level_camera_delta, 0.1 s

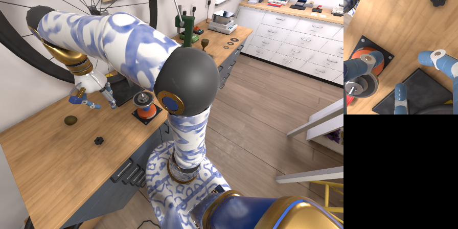R -261 353 299, 0 100 0, -85 0 53, 52, tips 0 -34 146, 29 17 146, -30 17 147. Base. Camera 554, 0 83 56, 100 0 0

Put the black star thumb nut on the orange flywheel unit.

R459514465499483500501t500501500i500500500m499500500 B500500500
